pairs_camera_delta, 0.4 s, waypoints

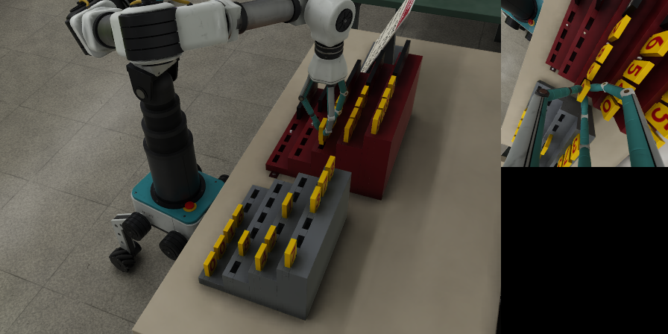R 175 -96 1270, 5 72 69, 92 25 -32, 16, tips 0 -12 201, 14 7 200, -13 8 200. Base. Camera 1772, -5 -72 -70

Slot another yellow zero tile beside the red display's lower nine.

position x=+0 y=+4 z=+4 rotation rx=+0.2 ry=+0.5 rz=+0.2 grip=-15 thumb thumb_x=+0 thumb_y=+9 thumb_z=-3 index index_x=-1 index_y=-6 index_z=-1 middle middle_x=+2 middle_y=-6 middle_z=-1 | base forward=+0 left=+0 turn_left=+0.0
